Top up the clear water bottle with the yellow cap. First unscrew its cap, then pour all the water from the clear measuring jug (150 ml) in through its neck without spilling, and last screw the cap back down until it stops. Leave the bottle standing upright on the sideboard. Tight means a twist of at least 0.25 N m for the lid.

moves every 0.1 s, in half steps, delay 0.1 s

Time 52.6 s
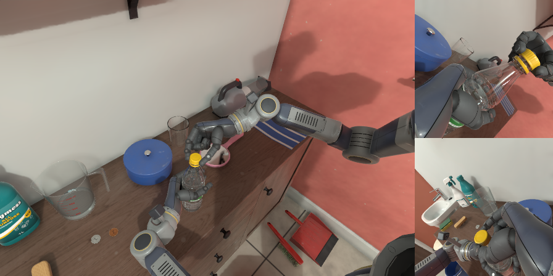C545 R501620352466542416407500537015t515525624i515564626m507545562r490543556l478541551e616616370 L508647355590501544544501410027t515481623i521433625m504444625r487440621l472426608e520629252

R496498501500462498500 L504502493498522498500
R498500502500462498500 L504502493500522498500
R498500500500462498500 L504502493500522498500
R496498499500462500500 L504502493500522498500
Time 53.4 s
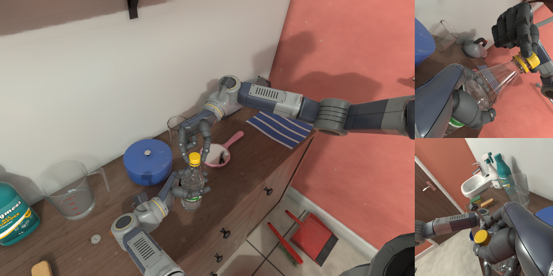C545 R500620352513542410401499486014t515525624i515564626m507545562r490543556l478541551e593602379 L508647353599501514514500401027t516480623i521433625m504444625r487440621l472426608e505621263

R502496498 L505502495500504498500
R502494498
R502492498
R502492498
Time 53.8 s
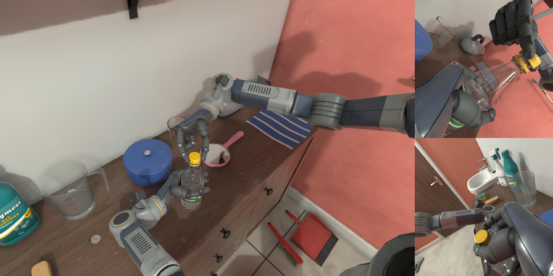C545 R500620352516542411402500483014t515525624i515564626m507545562r490543556l478541551e591600380 L508647352599500512512500401027t516481623i521433625m504444625r487440621l472426608e504621264

R502492498
R502496498500498500500
hold
hold
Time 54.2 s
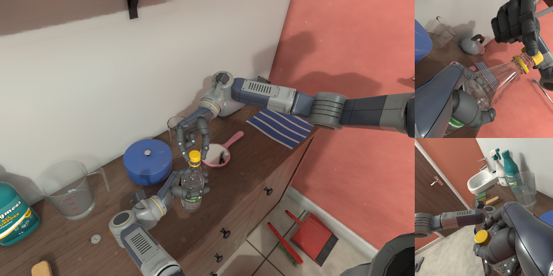C545 R500619352516542411402500482014t515525624i515564626m507545562r490543556l478541551e591600380 L508647352599500512512500401027t516481623i521433625m504444625r487440621l472426608e504621264

hold
hold
hold
hold
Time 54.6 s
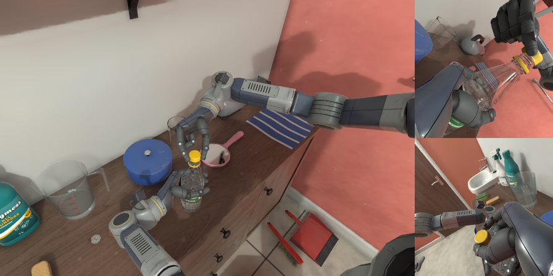C545 R500619352517542411402500482014t515525624i515564626m507545562r490543556l478541551e591600380 L508647352599500512512501401027t516481623i521433625m504444625r487440621l472426608e504621263

R504500499
hold
R502500498
hold
